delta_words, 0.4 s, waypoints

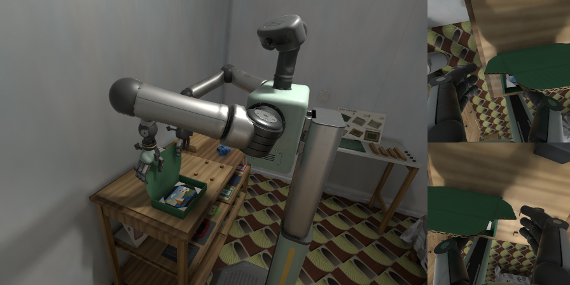R -154 567 1062, -8 100 -4, 17 5 98, 78, tips 0 -49 145, 23 47 147, 0 47 146, -23 47 147. L -257 570 820, -3 100 8, 61 -5 79, 78, tips 0 49 146, 23 -47 147, 0 -47 147, -23 -47 147. Base. Camera 798, 3 43 90, 100 -6 0

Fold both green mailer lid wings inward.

R left 27 down 2 near 1 tipaway 6 ccw 15 tipleft 3 open 1t500500500i500500500m500500500r500500500 L left 18 down 2 away 19 tipnear 2 cw 15 tipleft 6 open 1t500500500i500499500m500499500r500499500 B500500500
